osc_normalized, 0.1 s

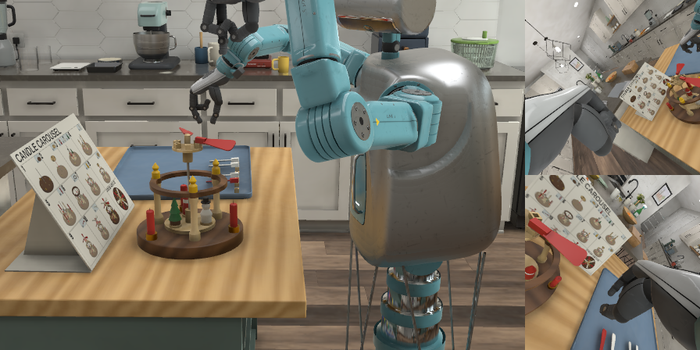R 515 -255 255, -1 -11 -99, 99 -14 0, 10, tips 15 30 124, 15 65 125, 7 43 74. L 420 316 502, 23 -12 -97, -87 42 -25, 0, tips 21 -44 80, 17 -47 124, 6 -43 74. Base. Camera 327 1444 626, 2 -96 -30, -100 -2 0

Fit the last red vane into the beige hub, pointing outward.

[-0.010, -0.089, -0.042, 0.010, -0.004, -0.172, 0.81, 0.000, 0.000, 0.000, 0.000, 0.000, 0.000, 0.000, 0.000, 0.000, 0.000, 0.000, 0.000, 0.000, 0.000, 0.000, 1.00, 0.000, 0.000, 0.000, 0.000, 0.000, 0.000, 0.000, 0.000, 0.000, 0.000, 0.000, 0.000]
